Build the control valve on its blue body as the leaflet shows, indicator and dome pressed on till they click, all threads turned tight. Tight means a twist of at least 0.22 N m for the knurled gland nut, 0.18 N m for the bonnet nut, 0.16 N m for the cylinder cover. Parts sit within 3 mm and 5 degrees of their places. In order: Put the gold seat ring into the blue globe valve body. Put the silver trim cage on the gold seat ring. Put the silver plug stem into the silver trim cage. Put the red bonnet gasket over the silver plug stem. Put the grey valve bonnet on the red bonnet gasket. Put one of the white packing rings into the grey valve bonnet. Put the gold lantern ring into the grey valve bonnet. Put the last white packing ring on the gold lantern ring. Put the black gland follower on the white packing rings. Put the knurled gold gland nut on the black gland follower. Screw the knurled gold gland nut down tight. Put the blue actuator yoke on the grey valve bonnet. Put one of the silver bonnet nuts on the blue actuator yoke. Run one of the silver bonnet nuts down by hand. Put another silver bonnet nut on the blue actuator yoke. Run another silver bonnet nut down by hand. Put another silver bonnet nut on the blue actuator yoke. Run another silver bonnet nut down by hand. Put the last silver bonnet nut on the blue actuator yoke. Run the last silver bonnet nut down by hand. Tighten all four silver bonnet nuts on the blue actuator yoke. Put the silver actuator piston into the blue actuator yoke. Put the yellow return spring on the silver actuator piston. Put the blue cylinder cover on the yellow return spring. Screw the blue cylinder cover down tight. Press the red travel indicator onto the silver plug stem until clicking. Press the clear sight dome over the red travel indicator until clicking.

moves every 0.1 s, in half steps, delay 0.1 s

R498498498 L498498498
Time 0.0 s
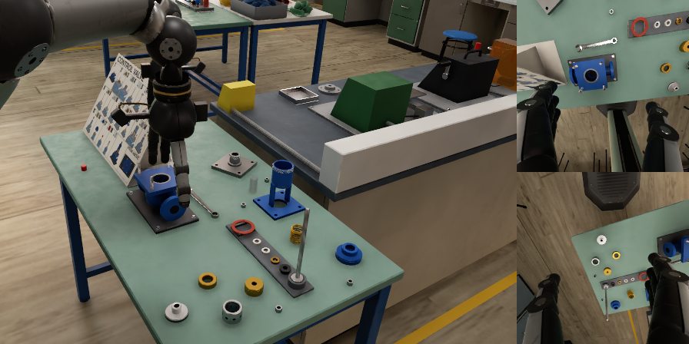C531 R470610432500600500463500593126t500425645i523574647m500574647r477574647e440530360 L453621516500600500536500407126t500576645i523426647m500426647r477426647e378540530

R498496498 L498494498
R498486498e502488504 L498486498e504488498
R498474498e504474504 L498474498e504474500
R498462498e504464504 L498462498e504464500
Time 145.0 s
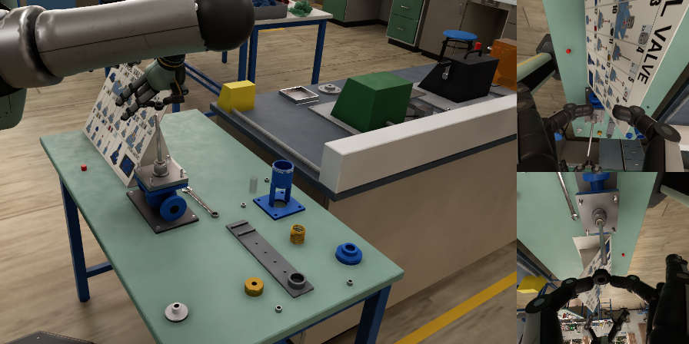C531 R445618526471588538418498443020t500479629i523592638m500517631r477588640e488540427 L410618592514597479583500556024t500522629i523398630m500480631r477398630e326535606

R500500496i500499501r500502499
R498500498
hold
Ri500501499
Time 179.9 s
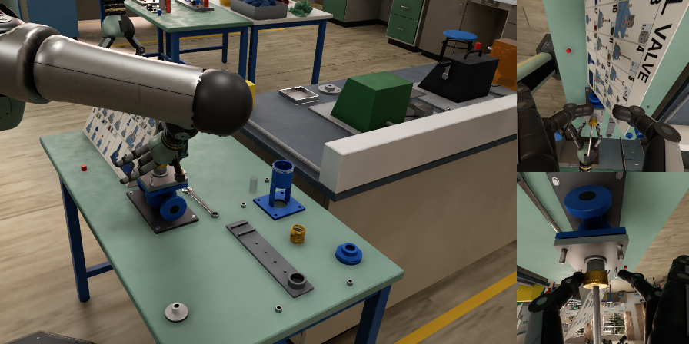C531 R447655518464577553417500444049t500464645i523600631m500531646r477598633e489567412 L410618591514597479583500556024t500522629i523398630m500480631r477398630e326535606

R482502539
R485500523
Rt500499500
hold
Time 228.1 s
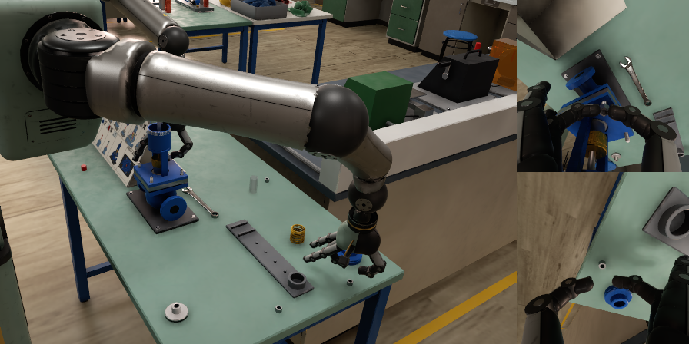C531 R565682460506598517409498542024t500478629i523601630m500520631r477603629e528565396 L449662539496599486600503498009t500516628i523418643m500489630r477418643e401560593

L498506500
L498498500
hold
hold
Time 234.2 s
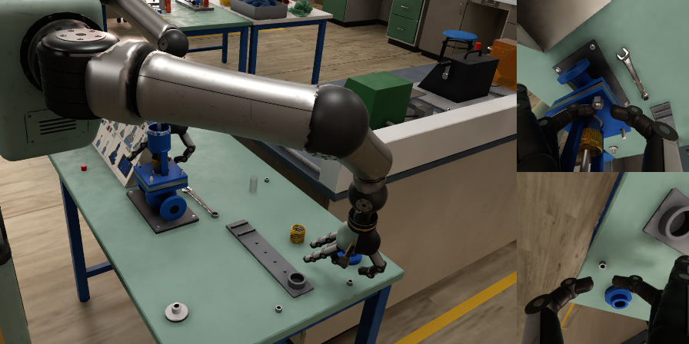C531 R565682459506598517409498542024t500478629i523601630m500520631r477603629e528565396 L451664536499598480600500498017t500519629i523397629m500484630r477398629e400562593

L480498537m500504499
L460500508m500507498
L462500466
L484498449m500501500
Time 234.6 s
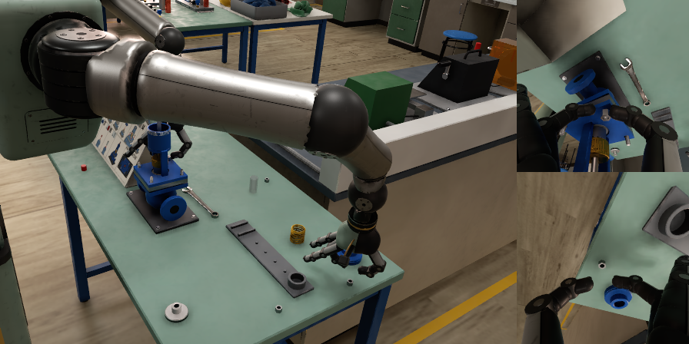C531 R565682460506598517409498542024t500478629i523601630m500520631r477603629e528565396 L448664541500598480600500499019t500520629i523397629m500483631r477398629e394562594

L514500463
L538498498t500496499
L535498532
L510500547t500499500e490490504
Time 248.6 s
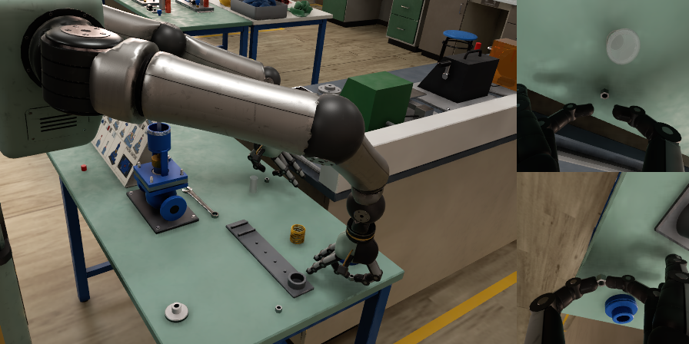C531 R566689462506598517410498543009t500484628i523592638m500511630r477590639e528569401 L521687569510598515412502548024t500522629i523397629m500480630r477398629e446587553

Rr500499500
Ri500499500r500499500
Rr500499500
R482492505500498500500
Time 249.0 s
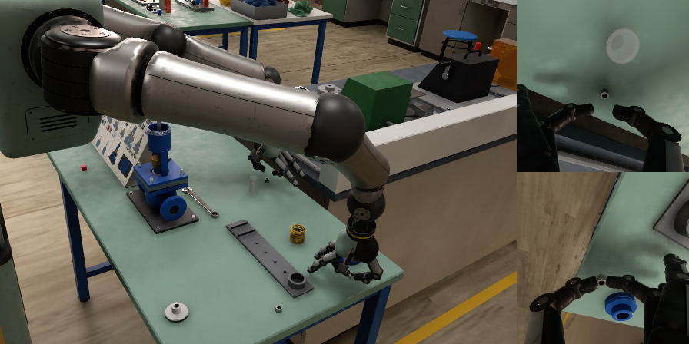C531 R566689462506598517410498543009t500484628i523590639m500511631r477591638e528569401 L521687569510598515412502548024t500522629i523397629m500480630r477398629e446587553

R457484518500494500500
R441476525500492500500e502482500
R437474527500490500500
R433472529500490500500
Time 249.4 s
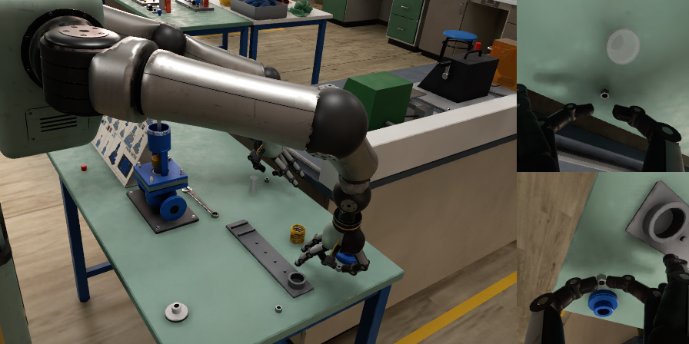C531 R557685466505598517408498538009t500484628i523590639m500511631r477590638e528567400 L521687569510598515412502548024t500522629i523397629m500480630r477398629e446587553

R426470531500488502500
R420466532500486502500
R414462534500488502500
R410458536500486502500e503482516
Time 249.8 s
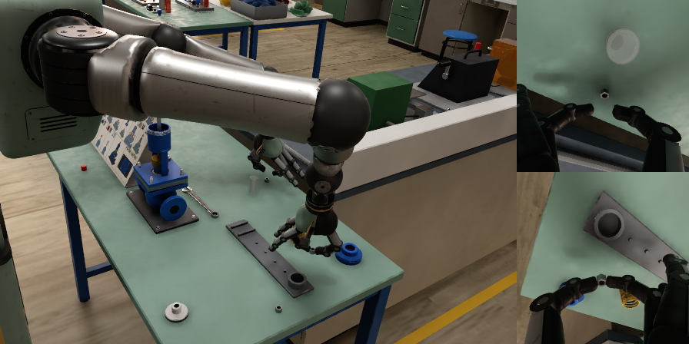C531 R541679472503598517404497529009t500484628i523590638m500511631r477590638e528563399 L521687569510598515412502548024t500522629i523397629m500480630r477398629e446587553

R408458534500486502500e505476526
R408456532500486502500e503478528
R408456530500486502500
R408458530500486500500
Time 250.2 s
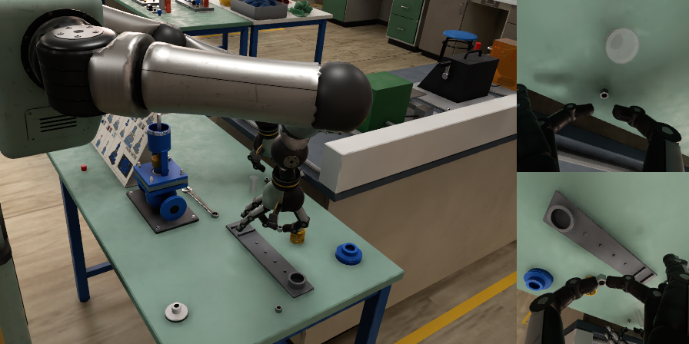C531 R521669479500598518402496519009t500484628i523590638m500511631r477590638e529558402 L521687569510598515412502548024t500522629i523397629m500480630r477398629e446587553

R409460528500486500500
R406462530500488502500
R404466533500490502500e499484566
R404472535 Le506496492
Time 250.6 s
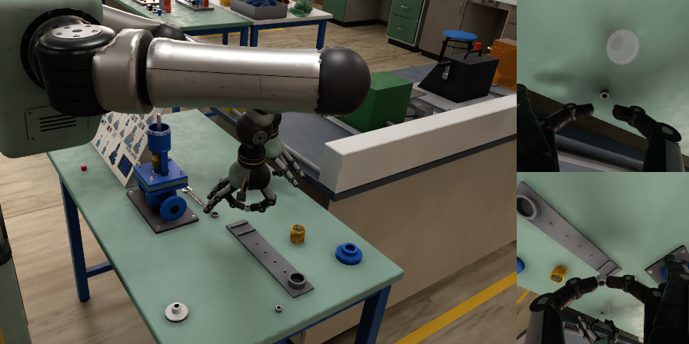C531 R500661485498598518401496510009t500484628i523590638m500511631r477590638e529555410 L521687569510598515412502548024t500522629i523397629m500480630r477398629e446586553

R404476535498498500500
R402482537
R404488539500498500500
R404490541
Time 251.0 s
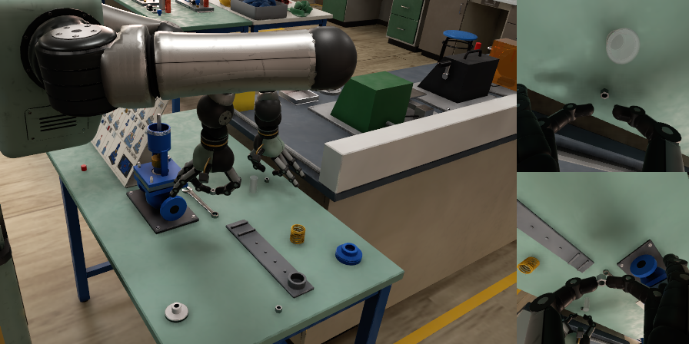C531 R480657493498599517400496508009t500484628i523590638m500511631r477590638e527553429 L521687569510598515412502548024t500522629i523397629m500480630r477398629e446586553

R404494543
R404498543
R406498544e449506598
R408500544e444504591
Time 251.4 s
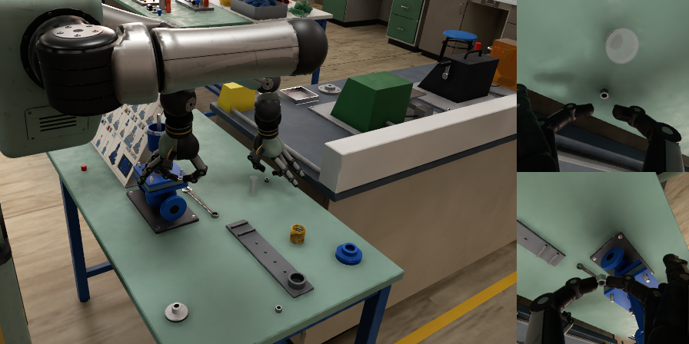C531 R459656502497599517400496507009t500484628i523590638m500511631r477590638e519555452 L521687569510598515412502548024t500522629i523397629m500480630r477398629e446586553

R412500544
R432504535
R465508522
R492510510
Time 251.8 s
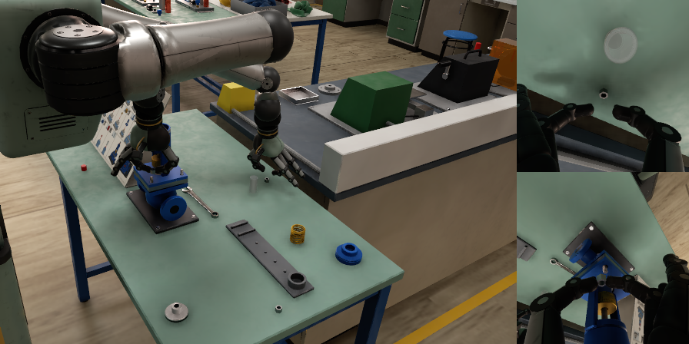C531 R442657511497599516400496507009t500484628i523590638m500511631r477590638e507557470 L521687570510598515412502548024t500522629i523397629m500480630r477398629e446586553

hold
hold
Rt500501500i500501500m500496497
hold
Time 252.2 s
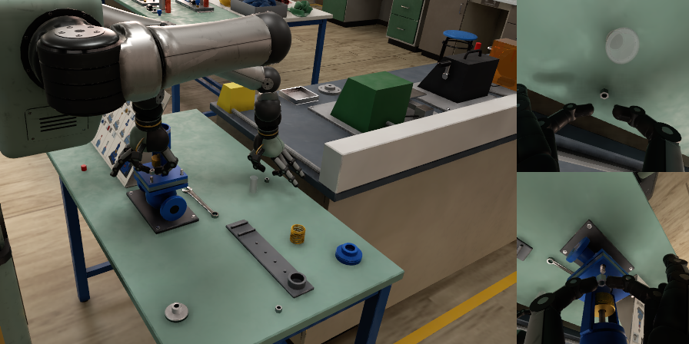C531 R442658511497599517400496507009t500484628i523590638m500511631r477590638e505558471 L521687569510598515412502548024t500522629i523397629m500480630r477398629e446586553

hold
hold
hold
R500500498
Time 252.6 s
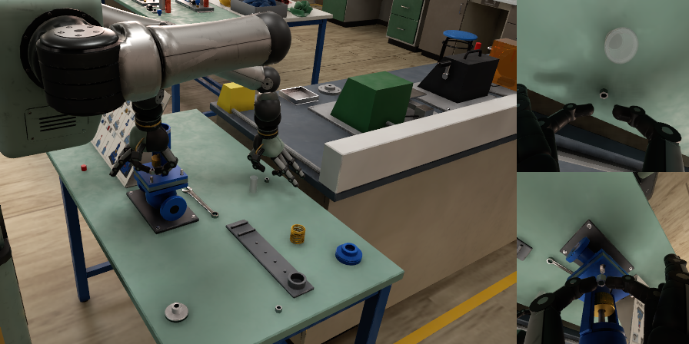C531 R442658511497599517400496507009t500484629i523591638m500511630r477590638e506558471 L521687569510598515412502548024t500522629i523397629m500480630r477398629e446586553

hold
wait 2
R498500496500500498500
R496504496500500492500
R496508496501500488500
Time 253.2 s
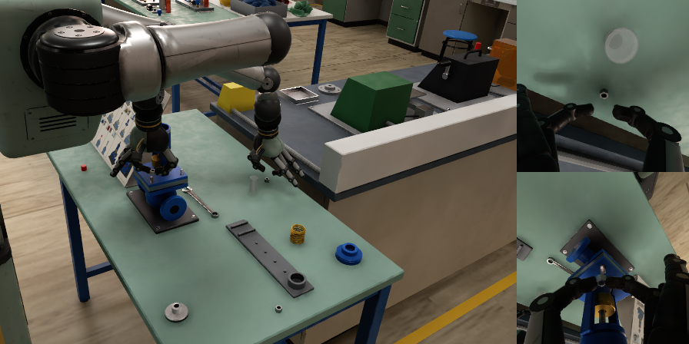C531 R442658511497599517400496507009t500484629i523591638m500511630r477590638e505558471 L521687569510598515412502548024t500522629i523397629m500480630r477398629e446586553

R494508498500500490500t500502499m500497499
R496508498500500494500
R498510498
R500510498
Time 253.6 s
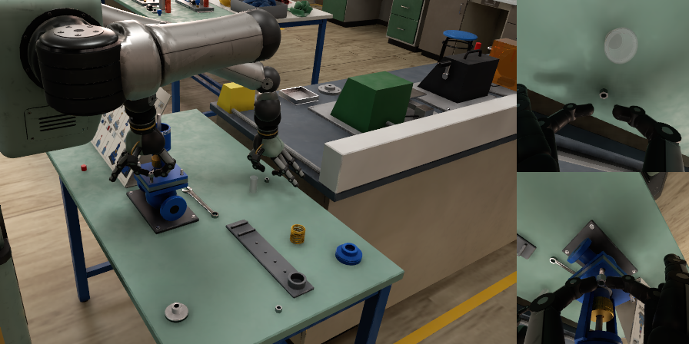C531 R441660511504598517400503507009t500484629i523591638m500511630r477590638e501559476 L521687570510598515412502548024t500522629i523397629m500480630r477398629e446586553

R500508498
R500508498
R498510498
hold
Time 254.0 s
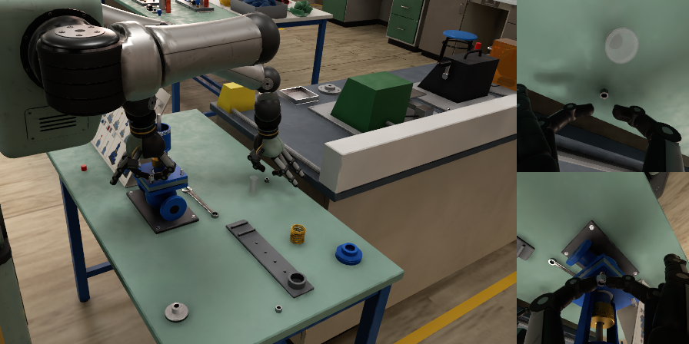C531 R442662511504598517400503507010t500484629i523591638m500511630r477590638e501560476 L521687569510598515412502548024t500522629i523397629m500480630r477398629e446586553

R500502496
R500498498
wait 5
R500500496m500498499
Rt500501500m500499500
Rt500499500m500501500
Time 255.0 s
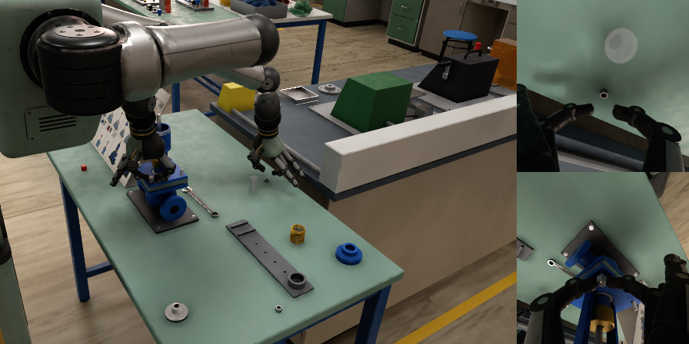C531 R442663511504598517400503507010t500484629i523591638m500512631r477590638e501561476 L521687569510598515412502548024t500522629i523397629m500480630r477398629e446586553

hold
Rt500498500m500501500
Rt500498500m500501500
Rt500497500m500502500
Rt500499500
hold
Ri500504497m500502500r500504497
Ri500508494r500508495
Ri500509493r500508494
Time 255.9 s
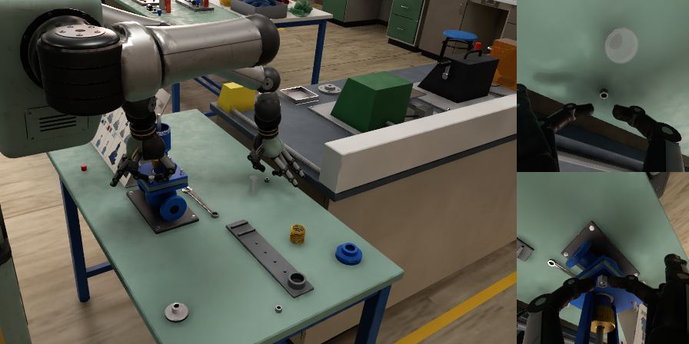C531 R442663511504598517400503507016t500481629i523592637m500515631r477592637e501561476 L521687569510598515412502548024t500522629i523397629m500480630r477398629e446586553

Ri500508494r500507495
Ri500505496r500505496
Ri500503497
R498498496504500500500r500502498
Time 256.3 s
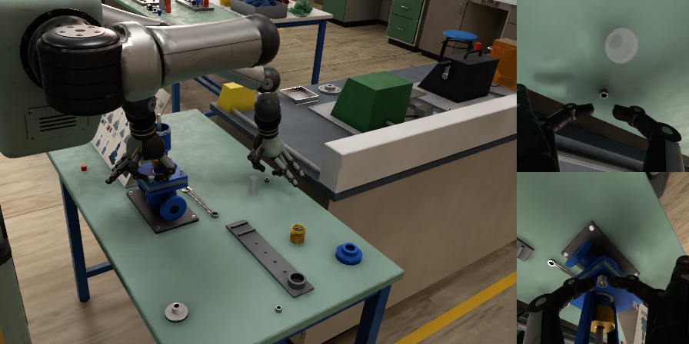C531 R442663511504598517400503507017t500481629i523602630m500516631r477601630e501561476 L521687569510598515412502548024t500522629i523397629m500480630r477398629e446586553

R499496482520500501500i500502498
R503496472534498504500i500502498
R511496477526498503500r500501499
R518496493
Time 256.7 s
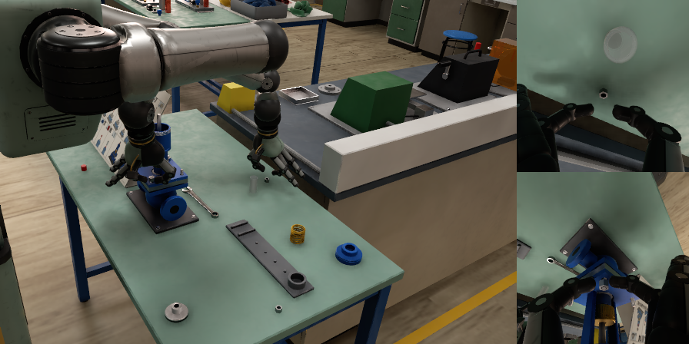C531 R442663508503595530400501507017t500481629i523599632m500516631r477602630e505562472 L521687570510598514412502548024t500522629i523397629m500480630r477398629e446586553

R519498523
R510500545i500503498
R482498547
R462496538i500504496
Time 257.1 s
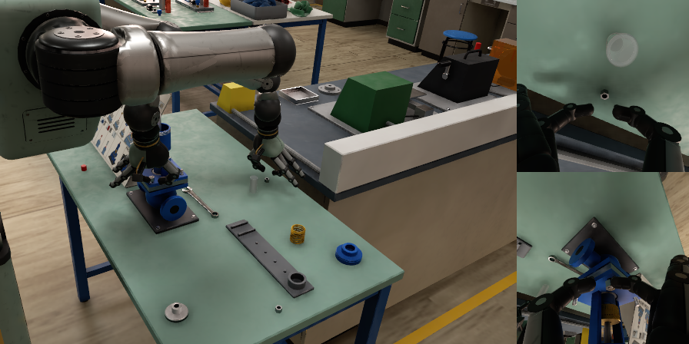C531 R444662510501594534400499506021t500481629i523599633m500520630r477602629e508563468 L521686568510598515412502548024t500522629i523397629m500480630r477398629e446586553

R461502488i500503497
R478498455e492500508
R510498456t500504499e521494479
R537498482t500506498e538494458
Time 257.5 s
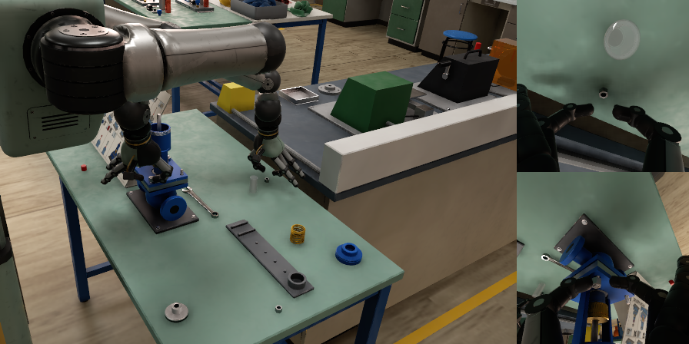C531 R439663510502594534400500507022t500477631i523602630m500516631r477602629e503564474 L521688570510598514412502548024t500522629i523397629m500480630r477398629e446586553

R539498520e530490467
R518500543t500501499e506494492
R486498539e481502519
R459502512m500493497
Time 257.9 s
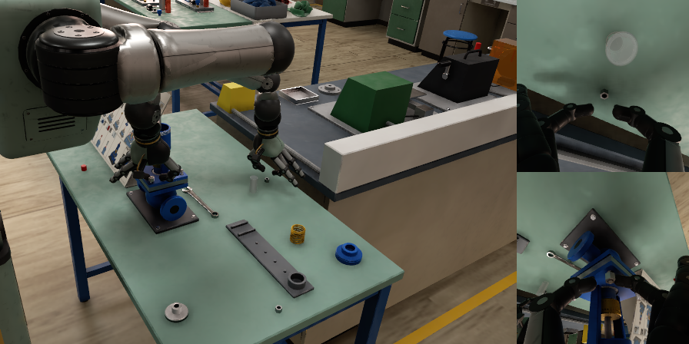C531 R444662513502594534400500507021t500482629i523602629m500521632r477602629e507562469 L521687569510598515412502548024t500522629i523397629m500480630r477398629e446586553

R457498474
R476496451m500499499
R510498456
R537498486t500506498
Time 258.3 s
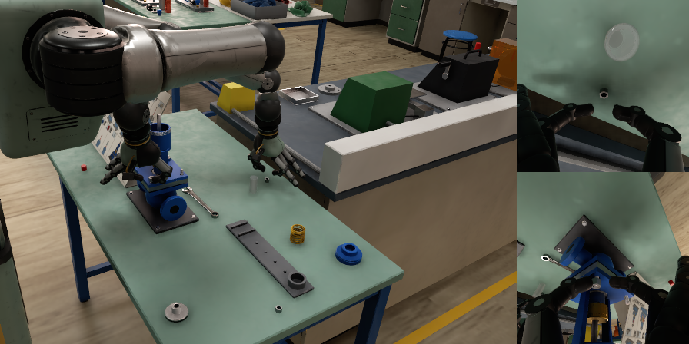C531 R439663508502594534400500507020t500478630i523602629m500516630r477602629e503563474 L521687570510598514412502548024t500522629i523397629m500480630r477398629e446586553

R541500522t500503499
R518500543t500501500
R486498539m500496500
R459500514m500493498
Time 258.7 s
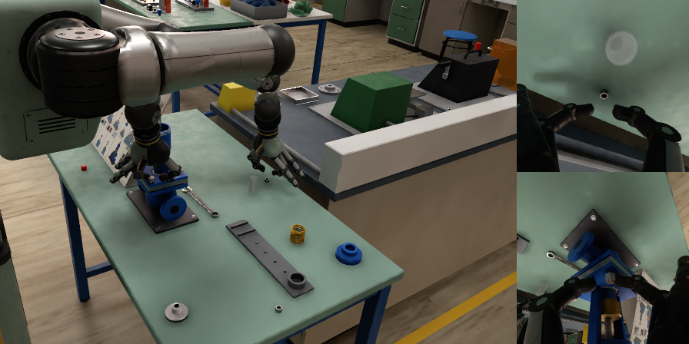C531 R444663511502594534400500507023t500482629i523602629m500523632r477602629e508563469 L521687569510598515412502548024t500522629i523397629m500480630r477398629e446586553

R457500474m500496499
R478498449m500499500e496498506
R510500454
R537498488t500506497
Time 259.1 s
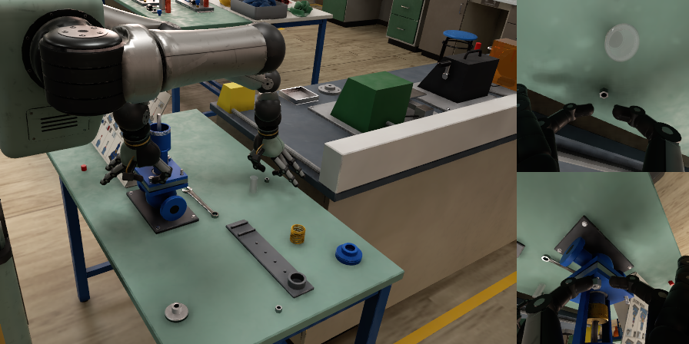C531 R439663508502594534400500507020t500479630i523602629m500516630r477602629e503564473 L521687570510598514412502548024t500522629i523397629m500480630r477398629e446586553

R541500524t500503499
R520500543t500501500
R486498539
R457500512m500492497
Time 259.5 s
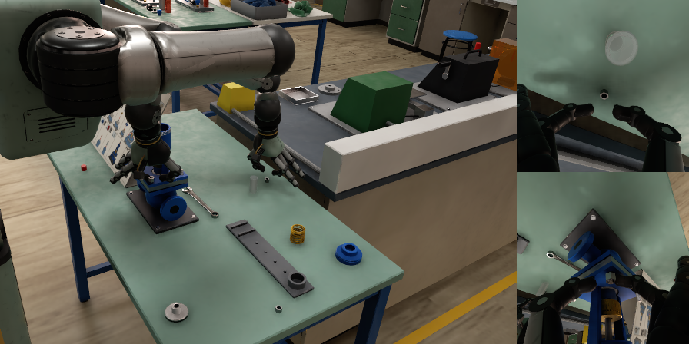C531 R445663513502594534400500507022t500482629i523602629m500522633r477602629e508563468 L521687569510598515412502548024t500522629i523397629m500480630r477398629e446586553

R455498474
R478496451m500499500
R510500454
R539498486t500506496m500501500e538490458
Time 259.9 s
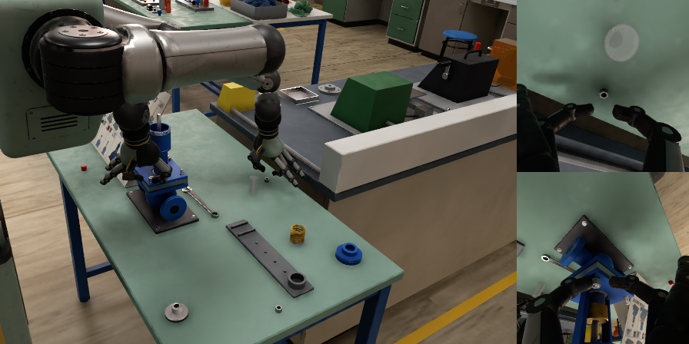C531 R439663508502594534400500507020t500478631i523602629m500516630r477602629e503564473 L521687570510598514412502548024t500522629i523397629m500480630r477398629e446586553

R539498522t500503498
R518500543t500501499
R486500539
R459500512m500492498
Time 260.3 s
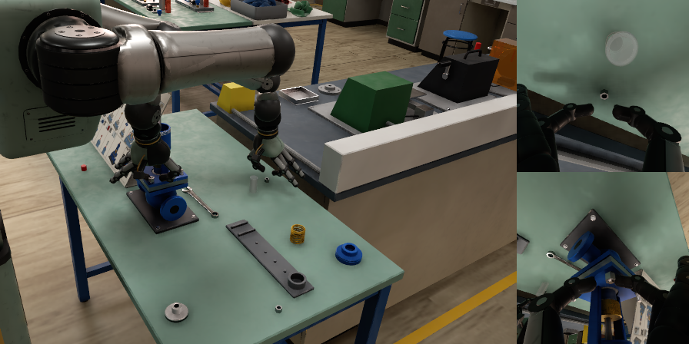C531 R444663513502594534400500507022t500482629i523602629m500522632r477602629e508563468 L521687569510598515412502548024t500522629i523397629m500480630r477398629e446586553

R455498474
R478498451m500499500
R510500456
R539498488t500506497
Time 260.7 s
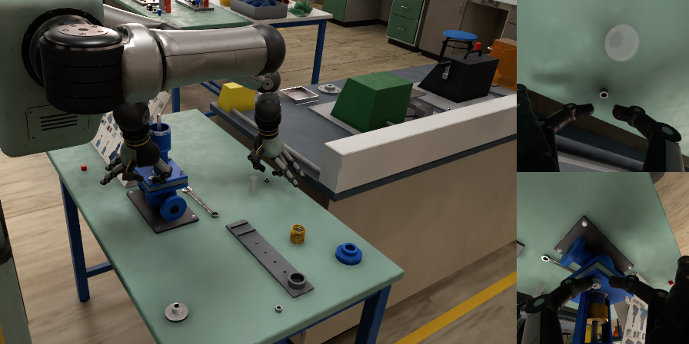C531 R439663509502594534400500507021t500477631i523602629m500516630r477602629e503564473 L521687570510598514412502548024t500522629i523397629m500480630r477398629e446586553

R539498522t500503499e529486469
R518500541t500501500
R486500539
R459500512m500492497
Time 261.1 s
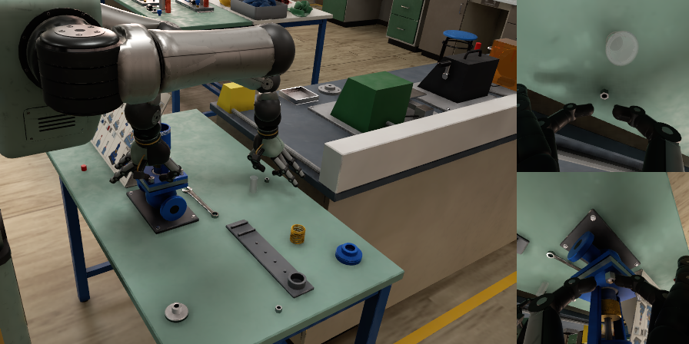C531 R444663513502594534400500507022t500482629i523602629m500522632r477602629e508563469 L521687569510598515412502548024t500522629i523397629m500480630r477398629e446586552

R457498474
R478498451m500499500
R510500456
R537498488t500506497
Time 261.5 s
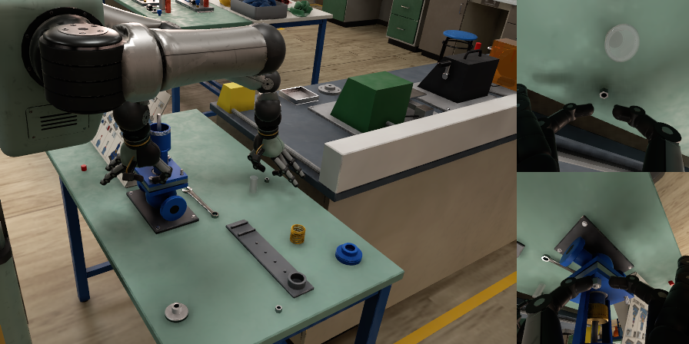C531 R439663508502594534400500507019t500479630i523602629m500516630r477602629e503564473 L521687570510598514412502548024t500522629i523397629m500480630r477398629e446586553

R539498522t500503499
R518500543t500501500
R486500539
R459500512m500492497e462502536
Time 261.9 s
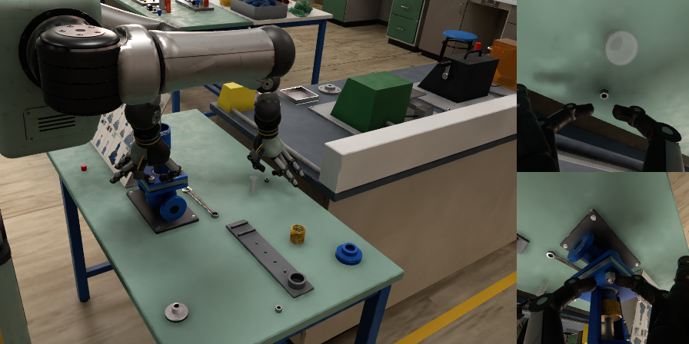C531 R444663513502594534400500507022t500482629i523602629m500522633r477602629e508564468 L521687569510598515412502548024t500522629i523397629m500480630r477398629e446586552

R457498474m500496498
R478498451
R510500456t500503498m500501500
R537498482t500506497
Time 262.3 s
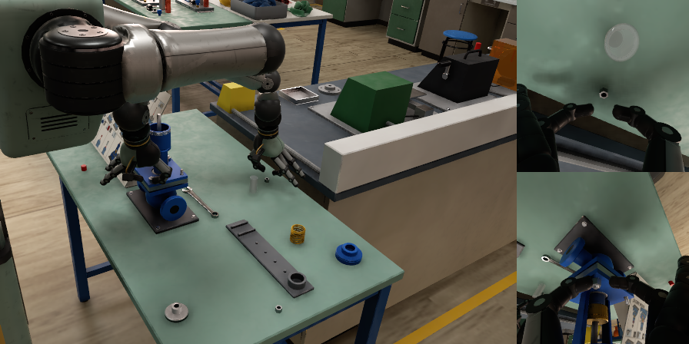C531 R439663508502594534400500507020t500478631i523602629m500516630r477602629e503564473 L521687570510598514412502548024t500522629i523397629m500480630r477398629e446586553

R532498496t500503498
Rt500501499
hold
hold
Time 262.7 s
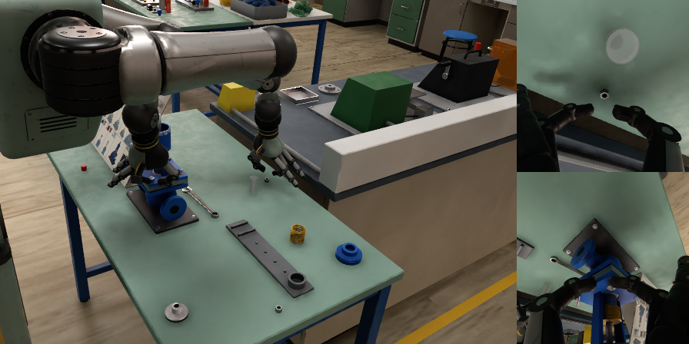C531 R444663507502594534400500507017t500482629i523602629m500517630r477602629e508564468 L521687569510598515412502548024t500522629i523397629m500480630r477398629e446586553

hold
R500498502
R507500522
R508500540
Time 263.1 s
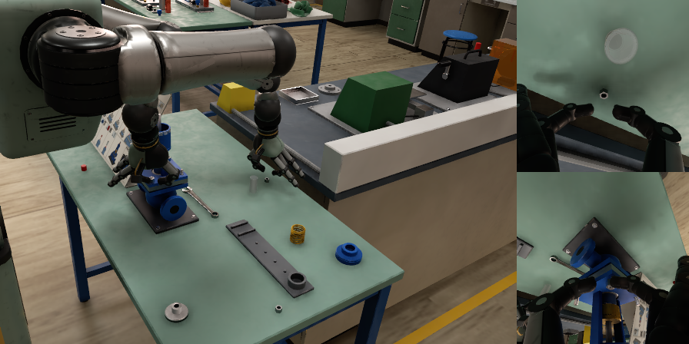C531 R444663508502594533400500507017t500482628i523602629m500517630r477602629e508564468 L521687569510598515412502548024t500522629i523397629m500480630r477398629e446586553

R486498545m500499502
R462496540m500498503
R462500500
R476500459m500499500e490498510
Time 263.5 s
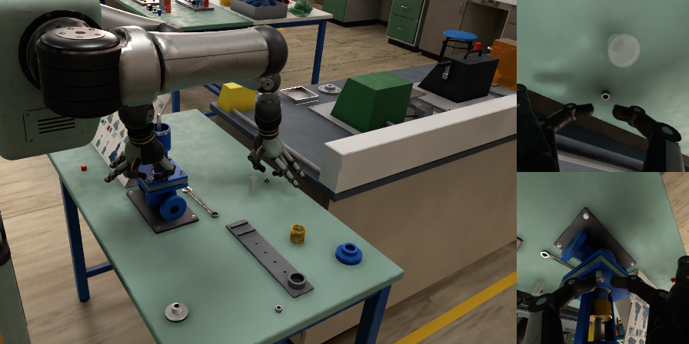C531 R440663513502594534400500507018t500481629i523602629m500517631r477602629e505565472 L521687569510598515412502548024t500522629i523397629m500480630r477398629e446586552

R506500454
R533498478t500505499
R539498516
R520500541t500501500
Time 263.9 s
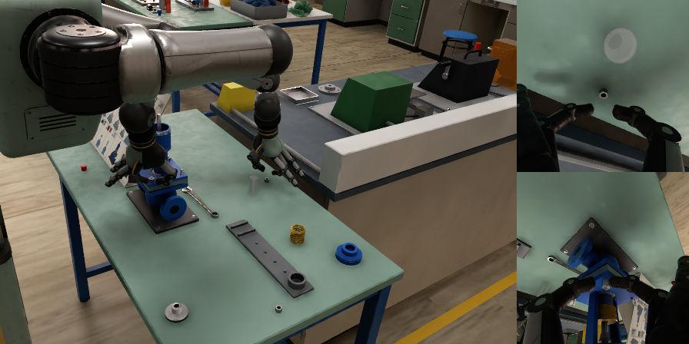C531 R444663508502594534400500507018t500481629i523602629m500517631r477602629e507564470 L521687569510598515412502548024t500522629i523397629m500480630r477398629e446586553

R488500541
R461500518m500492497
R457498478m500495498
R474498451m500499499
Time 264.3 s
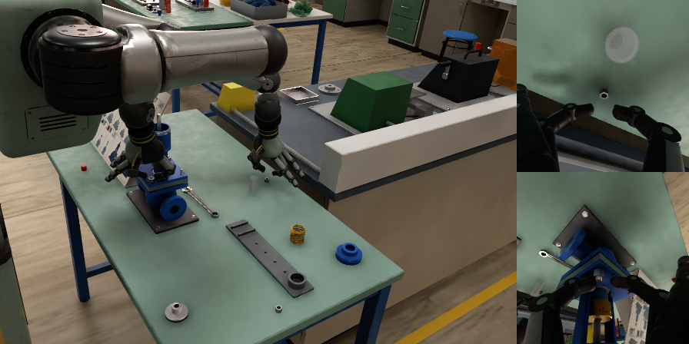C531 R440663514502594534400500507018t500481629i523602629m500517631r477602629e504564472 L521687570510598514412502548024t500522629i523397629m500480630r477398629e446586552

R506500452
R535498482t500506498m500501501
R541498520e530490465
R522500543t500501499e510490490
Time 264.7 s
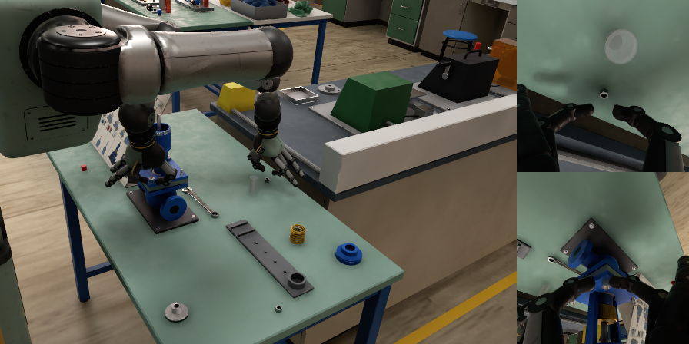C531 R444663508502594534400500507018t500481629i523602629m500517631r477602629e507565469 L521687569510598515412502548024t500522629i523397629m500480630r477398629e446586553

R490500540
R459500514m500492497
R455498476
R474498451m500499499
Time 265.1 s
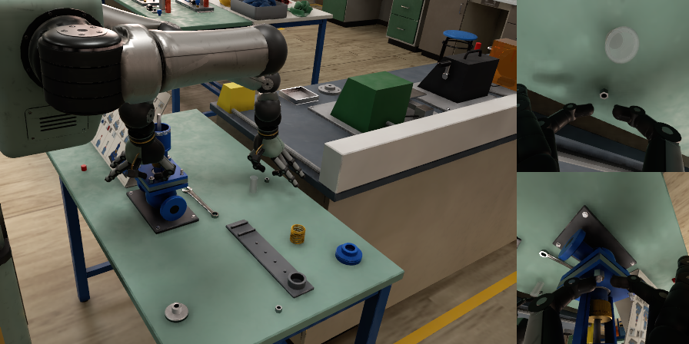C531 R440663513502594534400500507018t500481629i523602629m500517631r477602629e504564472 L521687570510598514412502548024t500522629i523397629m500480630r477398629e446586553

R508500454t500503499
R537500484t500506498
R541498520
R520500541t500501500
